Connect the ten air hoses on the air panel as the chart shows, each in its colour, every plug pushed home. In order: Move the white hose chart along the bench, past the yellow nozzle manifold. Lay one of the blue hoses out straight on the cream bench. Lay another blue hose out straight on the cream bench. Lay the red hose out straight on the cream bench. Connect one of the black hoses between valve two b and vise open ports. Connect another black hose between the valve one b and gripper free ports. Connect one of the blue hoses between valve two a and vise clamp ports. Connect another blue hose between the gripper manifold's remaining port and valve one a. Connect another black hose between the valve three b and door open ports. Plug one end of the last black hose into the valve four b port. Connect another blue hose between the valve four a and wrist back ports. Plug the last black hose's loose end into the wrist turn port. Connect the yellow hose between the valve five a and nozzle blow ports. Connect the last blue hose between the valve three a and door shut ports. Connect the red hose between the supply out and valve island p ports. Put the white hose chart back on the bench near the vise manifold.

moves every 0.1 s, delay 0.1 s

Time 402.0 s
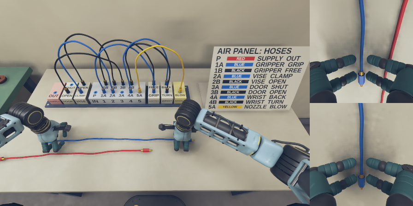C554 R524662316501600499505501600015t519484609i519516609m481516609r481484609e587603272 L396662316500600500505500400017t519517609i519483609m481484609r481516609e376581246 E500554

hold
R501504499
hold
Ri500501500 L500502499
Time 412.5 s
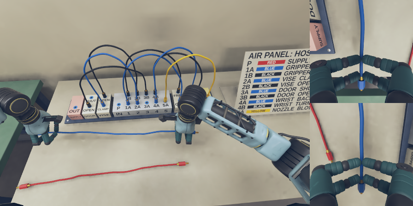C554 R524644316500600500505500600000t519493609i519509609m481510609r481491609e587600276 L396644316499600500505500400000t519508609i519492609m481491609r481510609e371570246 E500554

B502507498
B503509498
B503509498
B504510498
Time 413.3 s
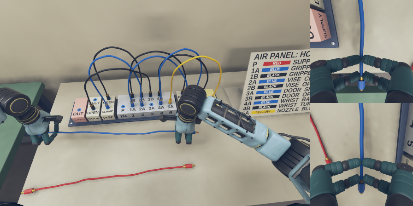C554 R524644316500600500505500600000t519493609i519509609m481510609r481491609e588600275 L396644316499600500505500400000t519508609i519492609m481491609r481510609e372570246 E500554

B503509498
B503508498
B502507498
B502505499
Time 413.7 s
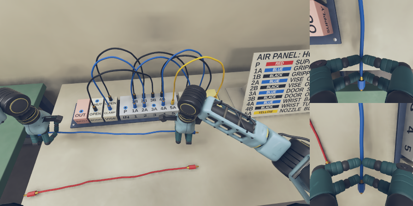C554 R524644316500600500505500600000t519493609i519509609m481510609r481491609e588600275 L396644316499600500505500400000t519508609i519492609m481491609r481510609e372570246 E500554

B501504499
hold
B500501499
B501501500
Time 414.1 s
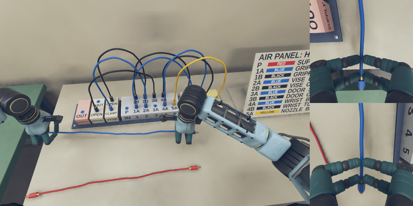C554 R524644316500600500505500600000t519493609i519509609m481510609r481491609e588600275 L396644316499600500505500400000t519508609i519492609m481491609r481510609e372570246 E500554

B501503500
B501504499
B502505498
B502506498
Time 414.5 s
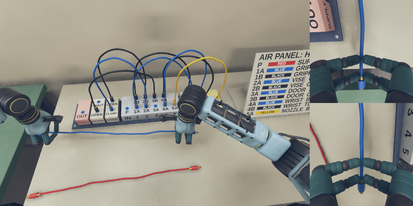C554 R524644316500600500505500600000t519493609i519509609m481510609r481490609e588600275 L396644316499600500505500400000t519508609i519492609m481491609r481510609e372570246 E500554

B503508498
B503509498
B503509498
B503510498
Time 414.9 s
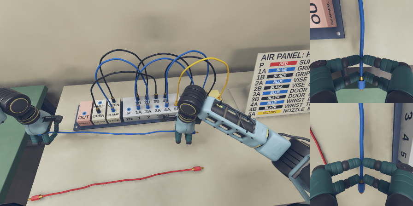C554 R524644316500600500505500600000t519493609i519509609m481510609r481490609e588600275 L396644316499600500505500400000t519508609i519492609m481491609r481510609e372570246 E500554

B504510498
B504510497
B503510497
B503510497
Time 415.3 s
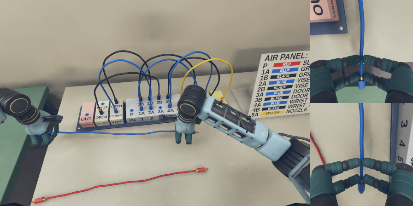C554 R524644316500600500505500600000t519493609i519509609m481510609r481490609e588600275 L396644316499600500505500400000t519508609i519492609m481491609r481510609e372570246 E500554

B503509498
B503508498
B502507498
B502506499
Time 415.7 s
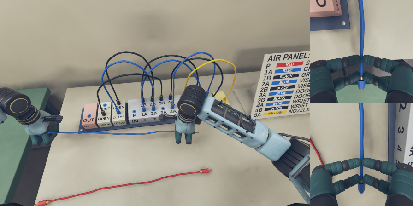C554 R524644316500600500505500600000t519493609i519509609m481510609r481490609e588600275 L396644316499600500505500400000t519508609i519492609m481491609r481510609e372570246 E500554

B502505499
B501504499
hold
B500501500
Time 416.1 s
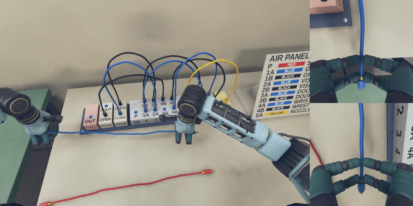C554 R524644316500600500505500600000t519493609i519509609m481510609r481490609e588600275 L396644316499600500505500400000t519508609i519492609m481491609r481510609e372570246 E500554

B501502500
B502504499
B502506498
B503507498
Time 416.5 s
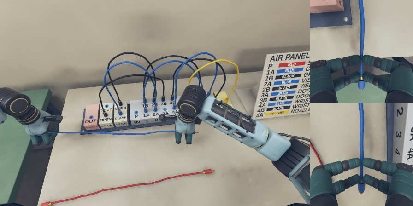C554 R524644316500600500505500600000t519493609i519509609m481510609r481490609e587600276 L396644316499600500505500400000t519508609i519492609m481491609r481510609e371570246 E500554

B503509498
B503509498
B503510498
B503509498
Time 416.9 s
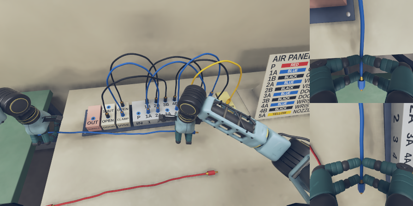C554 R524644316500600500505500600000t519493609i519509609m481510609r481490609e588600275 L396644316499600500505500400000t519508609i519492609m481491609r481510609e372570246 E500554

B503509498
B503507498
B502505498
B501503499
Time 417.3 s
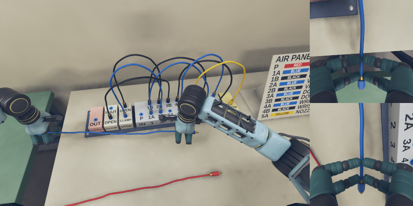C554 R524644316500600500505500600000t519493609i519509609m481510609r481490609e588600275 L396644316499600500505500400000t519508609i519492609m481491609r481510609e372570246 E500554

hold
hold
hold
hold
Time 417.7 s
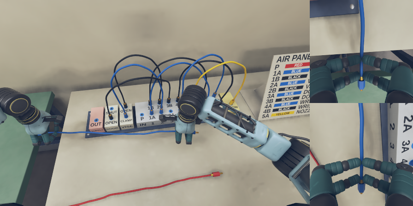C554 R524644316500600500505500600000t519493609i519509609m481510609r481490609e588600275 L396644316499600500505500400000t519508609i519492609m481491609r481510609e372570246 E500554

R500493499503503504500 L502493499501500497500
R499488499506506508500 L503488499501499494500
R500487498509509514500 L504486500501499490500
R502490498509511517500 L505489500501499488500
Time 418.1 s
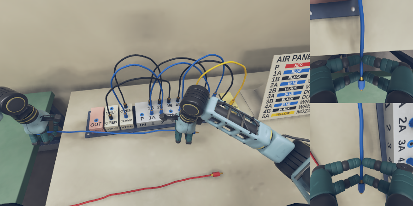C554 R524642316496600504509497600000t519493609i519509609m481510609r481490609e589600274 L397642316503600501505500400000t519508609i519492609m481491610r481510609e372568245 E500554

R503493499509511520500t500504497i500494496 L505493502502499487500
R504494500508510522500 L506495503502498487500
R504494501508509523500 L506495504502498487500
R505494502507508524500m500493495r500507495 L508494505502498487500
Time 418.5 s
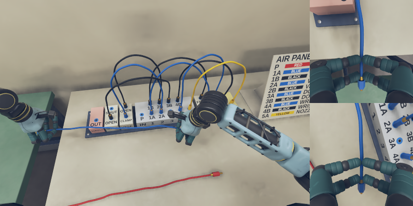C554 R524639316475596515522490597000t519493609i519509609m481510609r481490609e597600265 L399640317517598502507501400000t519508609i519492609m481491610r481510609e370563245 E500554

R506493502506507524500t500505496i500492494m500492494r500508494 L509493505502499487500
R507492502506505525500i500491494m500491494r500509494 L510492506502499486500
R508491503506504525500t500506495i500490493m500490493r500510493 L511492508502499486500
R508490504506504525500t500507495i500489492m500489492r500511492 L513492509502498486500
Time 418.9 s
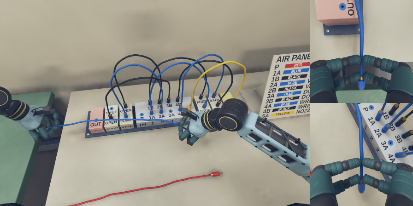C554 R525637317452585524532491594000t519493609i519509609m481509609r481491609e606596254 L402638319532595504509502400000t519508609i519492609m481491610r481510609e370562245 E500554

R510489505506503525500t500507494m500489491r500512491 L515491511502498485500
R511488506506503525500 L516490512502498485500
R512487507507502525500 L517489514502498484500
R512487507508503525500 L517489515502498483500
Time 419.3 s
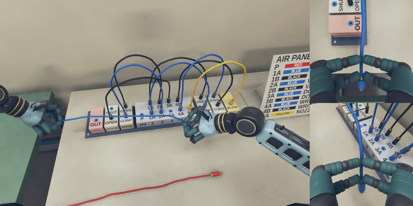C554 R527633319432567531537495593000t519493609i519508609m481509609r481491609e613590245 L406635323547588507511502401000t519508609i519492609m481491610r481510609e371568245 E500554

R511487508510503524500 L517488517502498482500
R510488508511504523500 L517488518503498481500
R506488508512506522500 L518488520503498479500
R502489507513509521500 L519489522503498478500t500496497i500506496m500506495
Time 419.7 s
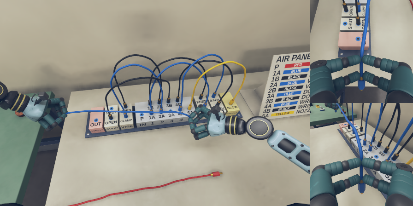C554 R530628322419543539541495591000t519493609i519508609m481509609r481491609e615588238 L412631329563577510513501401000t519508609i519492609m481491610r481510609e374577247 E500554

R494491506513513518500 L522489524503497476500i500505497m500506496
R487494505513516515500 L525490524504497476500i500506496m500507495r500493495
R481496504511519511500 L526491522504497476500t500495496i500507495m500508494r500492494
R479498503509522509500 L525492520504497477500t500494496i500508494m500509494r500491494
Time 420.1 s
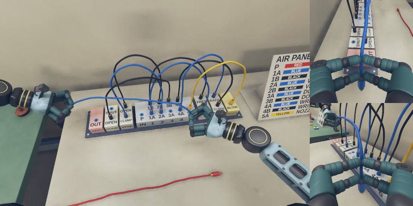C554 R527625325419521555554492584000t519493609i519508609m481509609r481491609e606598228 L420627337581557514516500401000t519508609i519492609m481491609r481510609e380586253 E500554

R480499504507524506500 L523494517503497479500t500494495i500509493m500510492r500490492
R482499505505525505500t500507495 L521496515503497480500t500493495i500510493m500511492r500489492
R485499505503525504500e497505508 L519497512502498482500t500495496i500507495m500508494r500492494
R488498505503525504500e500504515 L517498509502498484500t500497498i500505497m500505496r500495496
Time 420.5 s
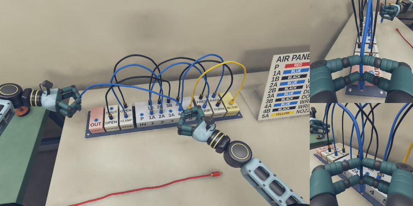C554 R522625327435511575575490566000t519493609i519508609m481509609r481491609e597606221 L427625343592536517519499402000t519508609i519492609m481491609r481509609e387594257 E500554

R491500505501526503500e491509511 L515499507502498485500
R492501505501526503500m500489492e475517502 L514500506502498486500
R493501505500526503500t500505496i500492494m500492494r500508494e462523495 L512500504502498487500
R493502507500525503500i500491494m500491494r500509493e454524492 L512501504502498488500
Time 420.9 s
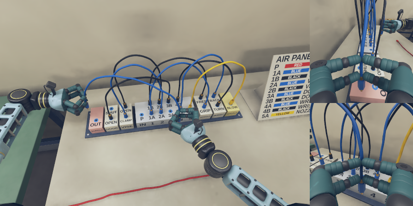C554 R519625330459507591591492542000t519493609i519508609m481509609r481491609e594608224 L432625345596520520521497402000t519508609i519492609m481491609r481510609e392599260 E500554

R495502511500523503500t500506495i500490492m500490492r500510492 L515502504502498489500
R495503517501520503500t500507495i500489492m500489492r500511492 L520504504501499490500
R495505527501514502500t500506496i500491493m500490493r500510493 L530506506
R494507536t500505496i500492494m500491494r500509494 L538507508
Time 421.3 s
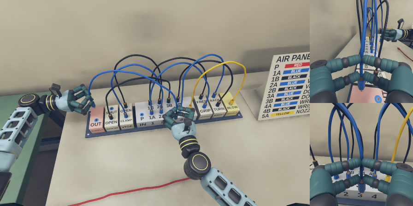C554 R518626334483505598598495518000t519493609i519508609m481509609r481491609e580616223 L437625347597507522522496402000t519508609i519492609m481491609r481510609e397603262 E500554

R494507540t500506496i500491493m500490493r500510493 L542507509
R496507538t500507495i500490492m500489492r500511492 L539506508t500496497m500506496r500494496
R497505526i500489492 L528505505i500507495m500507495r500493495
Lt500495496m500508494r500492494
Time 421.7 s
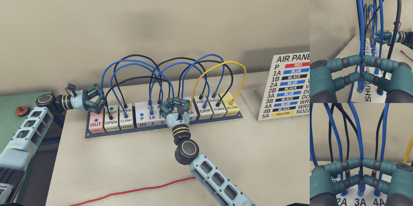C554 R515628347487505599599496513000t519493609i519508609m481509609r481491609e571619231 L450628350598506521522496402000t519508609i519492609m481491609r481510609e402606264 E500554

Lt500496498i500505497m500506497r500494497
Rt500505496i500492494m500492494r500508494
Rt500503498i500495496m500495496r500505496
L501499499m500506496r500494496
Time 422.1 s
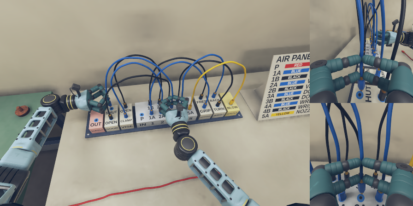C554 R515628349487505599599496513000t519493609i519508609m481509609r481491609e569620234 L452628350597506522522496402000t519508609i519492609m481491610r481510609e404607264 E500554

R502501499499500502500 L501500499502500500500
R502503499499500505500 L500503498505500500500
R502505498500500506500 L500505498507500499500
R502506498500500505500 L500506498
R501507499 L500506499
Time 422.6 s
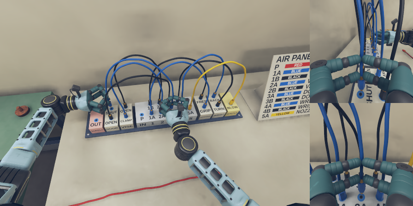C554 R516629349487505599599500513000t519493609i519509609m481510609r481491609e569620234 L452629350598505522522500402000t519508609i519492609m481491610r481510610e405607264 E500554

R501507499 L501506499
hold
R501503499 L501502499
R501501499
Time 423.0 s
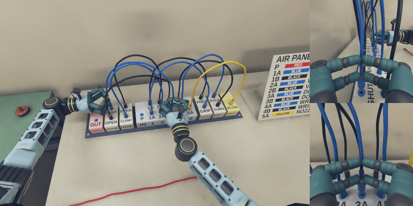C554 R516632349486505599599502513000t519493609i519509609m481510609r481491609e569620234 L452631350598503522522502402000t519508609i519492609m481491610r481510610e406607265 E500554

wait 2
L500500499
R500501500 L500501499
R500503500 L500503499
R500505500 L501505499
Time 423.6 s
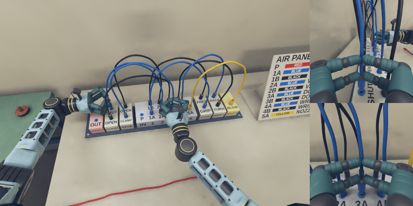C554 R516632349487505599599502513000t519493609i519509609m481510609r481491609e569620234 L452632350598503522522502402000t519508610i519492609m481491610r481510610e406607265 E500554

R501508499 L501507499
R501509499 L501508499
L501507499
Rt500504497i500493495m500493495r500507495 Lt500496497i500507496m500507495r500493495
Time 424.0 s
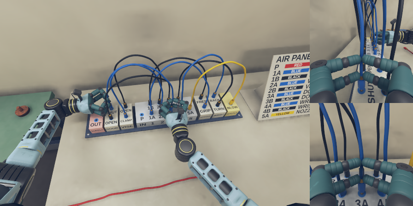C554 R516634349487505599599502513000t519493609i519509609m481510609r481491609e569620235 L452634350598503522522502402000t519508610i519492609m481491610r481510610e407607266 E500554

Ri500492495m500492495r500508495 Lt500495496i500508495m500508494r500492494
Rt500505497i500491494m500491494r500509494 Lt500494495i500509494m500509493r500491493
Rt500506496i500490493m500490493r500510493 Li500509493m500510493r500490493
Rt500507495i500489492m500489492r500511492 Lt500493494i500510492m500511492r500489492
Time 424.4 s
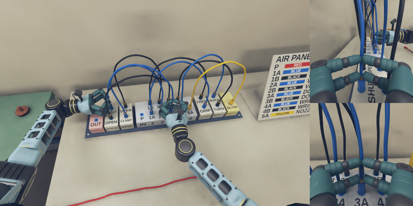C554 R516635349487505599599502513000t519493609i519509609m481510609r481491609e569620235 L452635350598503522522502402000t519508609i519492609m481491609r481510609e407607267 E500554

R501502498t500511491i500484485m500483485r500517485 L500502498t500489490i500516485m500517485r500483485
R501504499t500515485i500478476m500477476r500522476 L500503498t500484484i500522476m500523475r500477475
R501507498i500478475m500477475r500523475 L500506498
R501510499t500515485 L500510499
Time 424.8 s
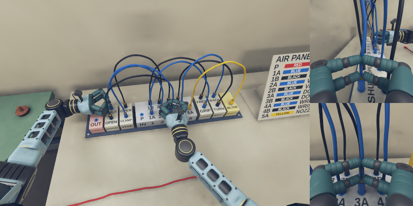C554 R516635349487505599599502513000t519494608i519508609m481509609r481492609e569620235 L452635350598504522522502402000t519507609i519493608m481491609r481509609e407607267 E500554

R501513499t500514486i500479477m500479477r500521477 L500513499
R500515499t500513488i500481480m500482481r500519480 L500515499
R500516500t500511490i500482483m500483484r500518483 L500515500m500522476r500478476
R500513502t500512490 L502514501t500486487i500519481m500520480r500481481
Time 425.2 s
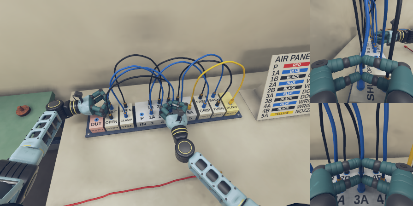C554 R516637350487504599599502513000t519494608i519508608m481507608r481492608e569620237 L451637351597504522522503402000t519507608i519494608m481492608r481507608e408607269 E500554

R500513502t500512489m500483483r500518482 L503512501t500488489i500517484m500518483r500483484
R500512504i500481482m500482483r500519482 L504512501t500489491i500515487m500516486r500485487
R500509504499500500500t500513489i500481481m500482482r500519481 L503508501t500491493i500513490m500514489r500488490
R500502502t500513488m500481481r500520480 L502502501t500493494i500510492m500511491r500490492
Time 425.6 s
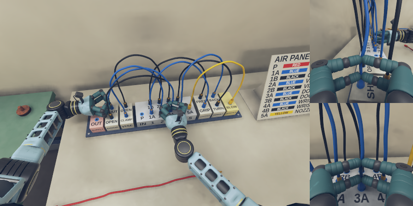C554 R516638351487504599599502513000t519494608i519508608m481507608r481492608e569620238 L451637352597504522522504402000t519507608i519493608m481492608r481507608e409607271 E500554

R500498502i500480480 L502498501t500494496i500508495m500509494r500493495
Rt500514487i500480479m500481480r500520479 Lt500496498i500505497m500506497r500496497
Rm500480479 Lt500497498i500503498m500504498r500497498
Ri500479478r500521478
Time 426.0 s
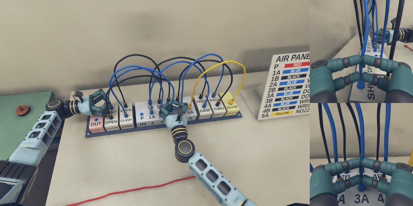C554 R516637349487506599599502513000t519494608i519508608m481507608r481492608e569620235 L451636350597504522522502402000t519508609i519493609m481491609r481508608e408607267 E500554

R501499500t500514486m500480478
Rt500515486i500478477r500521477
Ri500478476m500479477r500522476
Ri500478477r500521477
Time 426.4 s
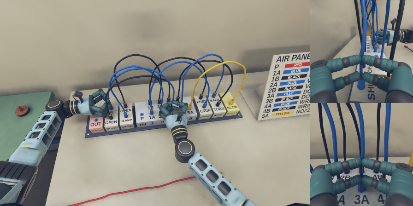C554 R516637349487505599599502513000t519494608i519508608m481507608r481493608e569620235 L451636350598504522522502402000t519508609i519492609m481491609r481509608e408608267 E500554

R501500499t500510491i500484484m500484485r500516484 L501500499t500499498i500501498m500502498r500499499
Rt500500497i500496495m500497495r500504495 L500500499t500504499i500496499m500497499r500503500
R501500498t500492500i500507500m500507500r500493500 Lt500507500i500493500m500494500r500506501
R501500495t500491501i500508501m500509501r500492501 L497500498t500507500i500493501m500494501r500507501
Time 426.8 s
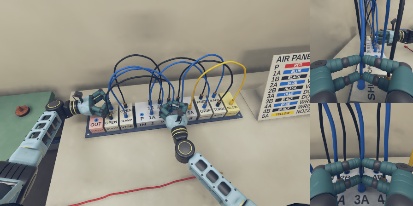C554 R516637349487505599599502513000t519493608i519508608m481507608r481492608e569620234 L451636350598504522522502402002t519509609i519491609m481490609r481509608e408608267 E500554

R504499480t500491502i500509501m500509502r500492501 L485498495i500495501e491495499
R506497464t500496501i500504501m500505501r500495501 L471497492t500501500m500498500r500502500
R507496450t500500501m500501501r500499501 L460496489i500499500
R507496447t500501500 L459496488
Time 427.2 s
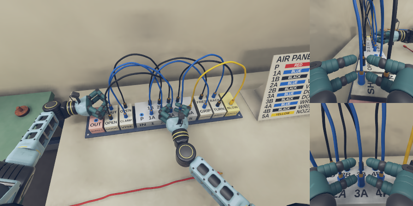C554 R516637344487505599599502513017t519483609i519516609m481516609r481484609e571619230 L447636349598504522522502402015t519516609i519485609m481485609r481516609e405607266 E500554

R506497461r500501500 L470496492
R504499478 L484498496
hold
hold
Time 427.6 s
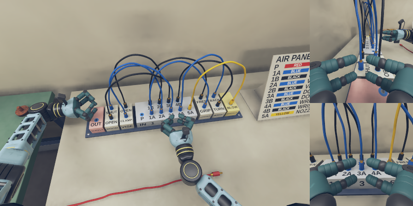C554 R518635331487505599599502513015t519484609i519516609m481516609r481484609e576616221 L437635347597503522522502402015t519515609i519484609m481484609r481516609e402604267 E500554

hold
hold
hold
B499500500
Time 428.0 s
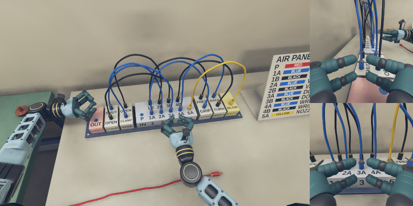C554 R518636330487505599599502513015t519484609i519516609m481516609r481484609e576616221 L436635347598503522522502402015t519515609i519484609m481484609r481516609e402604266 E500554

B491499503
B477498508
B461496513
B450494516
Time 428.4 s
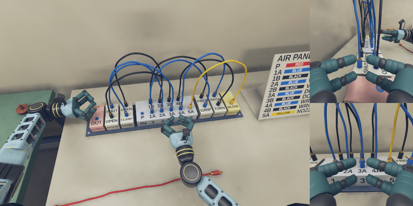C555 R518636329487505599599502513015t519484609i519516609m481516609r481484609e576616218 L436636345598504522522501402015t519515609i519484609m481484609r481516609e402604263 E500554

R501497495 B446493517
B449494516
B458495513
B473497509
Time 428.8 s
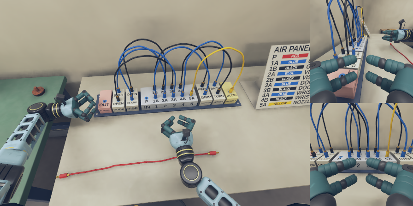C554 R518635331487504599599502513015t519484609i519516609m481516609r481484609e576616222 L436635347598503522522502402015t519515609i519484609m481484609r481516609e402604268 E500554

B489499504
hold
hold
hold
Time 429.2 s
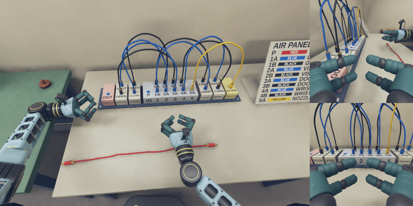C554 R518635331487505599599502513015t519484609i519516609m481516609r481484609e576616222 L436635347597503522522502402015t519515609i519484609m481484609r481516609e402604268 E500554

hold
hold
hold
hold
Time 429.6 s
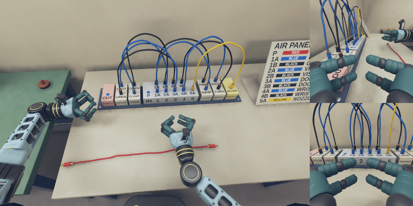C554 R518635330487505599599502513015t519484609i519516609m481516609r481484609e576616221 L436635347598503522522502402015t519515609i519484609m481484609r481516609e402604267 E500554

R502498494499495498500r500499500 L495498498500500501500t500501500r500501500
R504496488498489497500 L490496496
R505495487498483495500 L490495494500500503500
R506497491497479494500 L494496494499500504500
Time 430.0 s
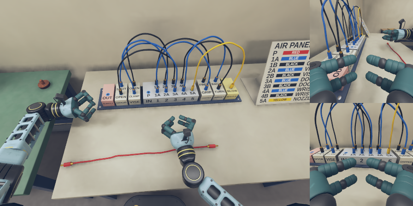C554 R518635328483506598598500517015t519484609i519516609m481516609r481484609e579615219 L435635346597504522522502402015t519516609i519484609m481484609r481516609e401604266 E500554

R507499495497477493500 L497498495499500505500
R508500497496476493500 L498500494498500506500
R509499497496476494500 L498500492498501508500
R510500496495476494500 L499500490498501510500
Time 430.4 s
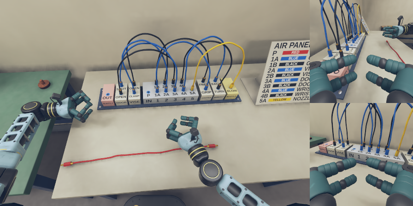C554 R520635326460512591591495540015t519484609i519516609m481516609r481483609e592609222 L433635345597509522522502402016t519516609i519484609m481484609r481517609e399603264 E500554

R512500496495476494500 L498500487497501512500
R515501495494476493500 L499501485496502515500
R517502494493476493500 L498501482495502518500
R520503493492477492500 L498502479495502520500
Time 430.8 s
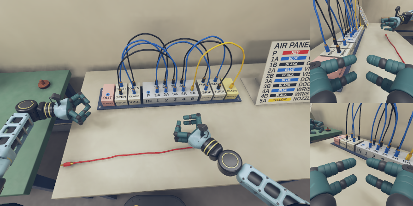C554 R522635325439520577577492563015t519484609i519516609m481516609r481483609e603602227 L432635341595522520520501402016t519516609i519484609m481484609r481517609e394602258 E500554

R522504492491480491500 L499502476494502522500
R524504492491482490500 L499503474494503523500
R524505492491485489500 L499503472493503524500
R524505492491487489500 L498504472493503524500
